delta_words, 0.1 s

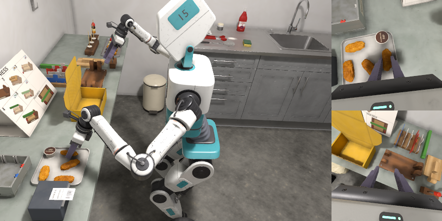R -303 700 1449, -48 87 -15, -29 0 96, 57. L -364 880 840, -44 90 0, 1 0 100, 29. Base. Camera 1750, 5 59 81, 100 -8 0

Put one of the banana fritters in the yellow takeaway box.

R right 0 L up 8 tipaway 0 close 1 B500500500
